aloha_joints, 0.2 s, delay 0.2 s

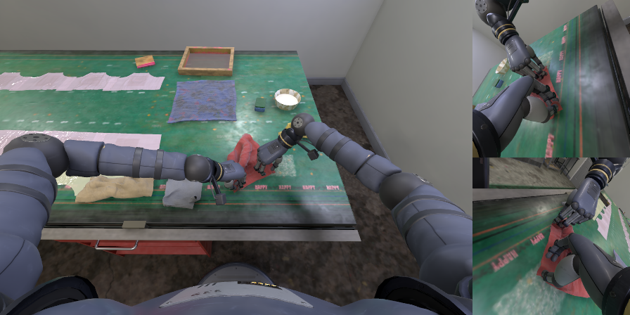R joints 48 29 -62 70 93 -76 -84, 506 -118 865, 0 1 -100, -37 93 1, 26, tips 15 22 124, 23 62 124, 6 62 123, -10 40 64, -21 39 58. L joints 69 32 -109 107 37 -34 40, 433 2 876, 2 -3 -100, -50 86 -4, 0, tips 17 -41 123, 25 -55 126, 7 -53 125, -10 -43 56, -22 -42 51. Torso joints 799. Base. Head 0 55. Camera 122 0 1500, 57 0 -82, 0 -100 0
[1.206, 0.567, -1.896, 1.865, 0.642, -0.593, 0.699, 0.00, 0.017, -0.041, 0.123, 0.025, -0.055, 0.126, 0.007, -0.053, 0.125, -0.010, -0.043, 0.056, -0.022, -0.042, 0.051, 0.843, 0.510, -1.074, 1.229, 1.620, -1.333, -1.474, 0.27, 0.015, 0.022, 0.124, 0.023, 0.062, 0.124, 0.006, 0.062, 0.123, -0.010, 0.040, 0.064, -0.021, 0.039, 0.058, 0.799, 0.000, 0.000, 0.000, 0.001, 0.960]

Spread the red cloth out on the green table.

[1.206, 0.566, -1.896, 1.863, 0.644, -0.593, 0.698, 0.00, 0.017, -0.056, 0.116, 0.021, -0.043, 0.121, 0.006, -0.044, 0.120, -0.010, -0.043, 0.056, -0.022, -0.042, 0.051, 0.835, 0.500, -1.074, 1.219, 1.626, -1.329, -1.484, 0.00, 0.017, 0.045, 0.119, 0.023, 0.054, 0.122, 0.006, 0.054, 0.122, -0.009, 0.040, 0.060, -0.020, 0.040, 0.054, 0.799, 0.000, 0.000, 0.001, 0.000, 0.960]
